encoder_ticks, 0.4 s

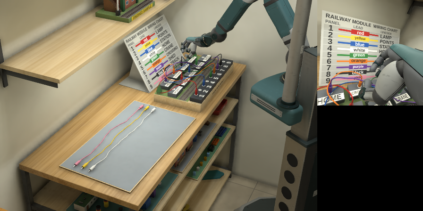R joints -16 29 120 -23 33, 616 194 1019, 25 41 -88, 97 -17 19, 11, tips 17 28 106, 17 65 108, 6 43 75. Torso joints 697. Base. Camera -1200 1541 2102, 71 -47 -52, -55 -84 0
1864,2379,3416,1782,2426,11,17,28,106,17,65,108,6,43,75,697,0,0,2048

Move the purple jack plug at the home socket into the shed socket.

1834,2440,3378,1762,2625,11,17,29,106,17,65,108,6,43,75,697,0,0,2048
